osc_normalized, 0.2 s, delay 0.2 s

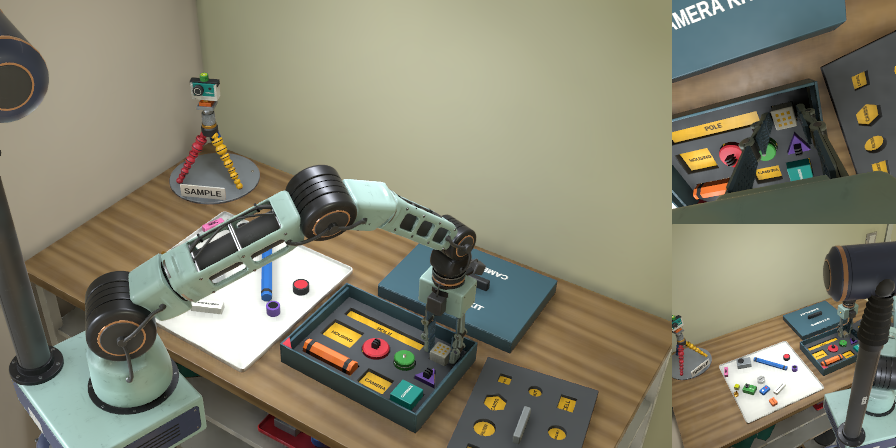R 621 -151 45, 1 0 -100, 26 -97 0, 45. Base. Camera -359 -1008 1307, 51 62 -59, 77 -64 -1

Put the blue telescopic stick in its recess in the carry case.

[-0.004, 0.019, 0.170, 0.000, 0.000, 0.000, 0.35, 0.000, 0.000, 0.000]
